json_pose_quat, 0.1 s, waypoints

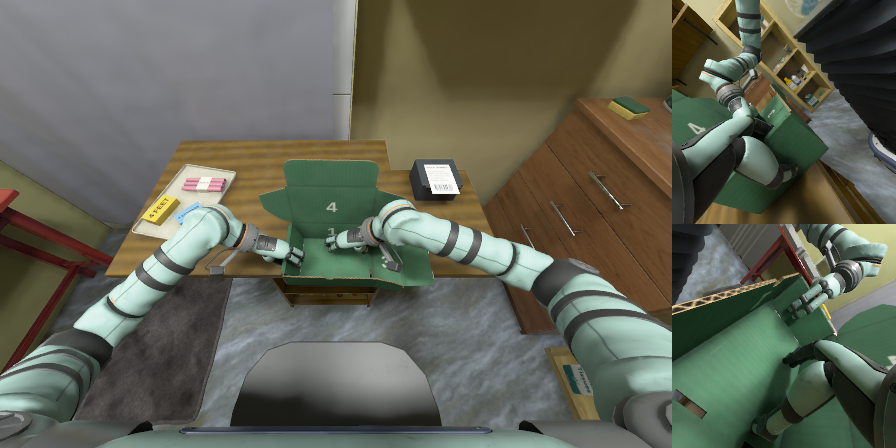R 415 -31 773, 16 0 -99, 10 99 2, 81, tips 13 -7 102, 17 84 106, 3 90 105. L 370 116 790, -1 -20 -98, 3 98 -20, 18, tips 13 -30 102, 19 -60 106, 4 -60 105. Base. Head 0 48. Camera 153 -2 1317, 54 0 -84, 0 -100 0
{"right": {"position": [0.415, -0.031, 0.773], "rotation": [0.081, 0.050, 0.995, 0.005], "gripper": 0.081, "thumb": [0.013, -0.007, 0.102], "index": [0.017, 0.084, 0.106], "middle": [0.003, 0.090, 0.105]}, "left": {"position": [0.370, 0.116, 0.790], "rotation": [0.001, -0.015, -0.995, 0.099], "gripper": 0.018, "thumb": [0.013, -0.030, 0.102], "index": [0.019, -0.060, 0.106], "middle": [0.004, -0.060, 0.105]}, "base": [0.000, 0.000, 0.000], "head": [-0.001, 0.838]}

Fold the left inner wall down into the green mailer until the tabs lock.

{"right": {"position": [0.416, -0.031, 0.765], "rotation": [0.079, 0.049, 0.996, 0.000], "gripper": 0.066, "thumb": [0.017, -0.007, 0.103], "index": [0.019, 0.074, 0.108]}, "left": {"position": [0.371, 0.119, 0.786], "rotation": [0.002, -0.017, -0.995, 0.097], "gripper": 0.003, "thumb": [0.016, -0.051, 0.092], "index": [0.017, -0.035, 0.097], "middle": [0.004, -0.048, 0.102]}}
